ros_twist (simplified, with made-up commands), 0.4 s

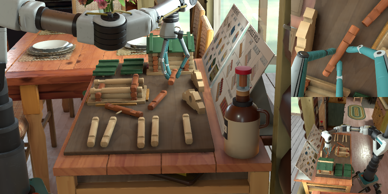R 627 -262 57, 0 0 -100, -85 52 0, 31, tips 0 -16 201, 21 13 199, -21 13 200. Base. Camera -116 -1828 620, 35 87 -35, 92 -39 -4

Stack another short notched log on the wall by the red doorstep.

twist: {linear: {x: -0.196, y: 0.015, z: 0.096}, angular: {x: 0.01, y: 0.01, z: 0.08}}
gripper: {position: 0.016}
thumb: {thumb_x: 0.000, thumb_y: 0.000, thumb_z: 0.000}
index: {index_x: 0.000, index_y: 0.000, index_z: 0.000}
middle: {middle_x: 0.000, middle_y: 0.000, middle_z: 0.000}
cmd_vel: {linear: {x: 0.000, y: 0.000}, angular: {z: 0.000}}
